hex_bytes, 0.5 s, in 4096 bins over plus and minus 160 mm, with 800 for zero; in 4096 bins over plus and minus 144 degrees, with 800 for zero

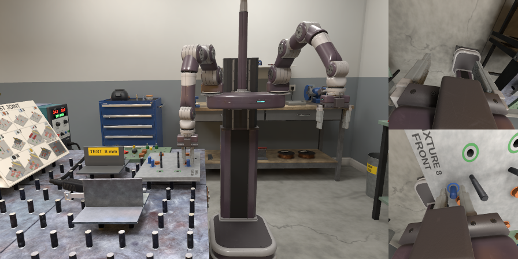R -35 384 1186, 0 100 0, -100 0 3, 28. L 561 202 1056, 0 100 0, -100 0 3, 94. Base. Camera 481, 0 19 98, 100 2 0

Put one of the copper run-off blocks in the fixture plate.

7B483D6A0800800800B43800800800800800800000800800800
